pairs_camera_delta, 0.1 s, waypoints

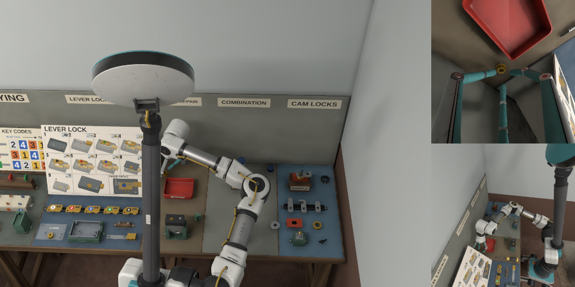R -220 105 2099, -26 52 82, -94 8 -35, 36, tips 0 -25 200, 21 12 200, -21 12 200. Base. Camera 1668, -3 -67 -74

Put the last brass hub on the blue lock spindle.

position x=+1 y=+3 z=+8 rotation rx=-9.5 ry=+15.4 rz=+2.2 grip=+8 thumb thumb_x=+0 thumb_y=-3 thumb_z=+0 index index_x=+4 index_y=+2 index_z=+0 middle middle_x=-4 middle_y=+2 middle_z=+0 | base forward=+1 left=+0 turn_left=+0.0
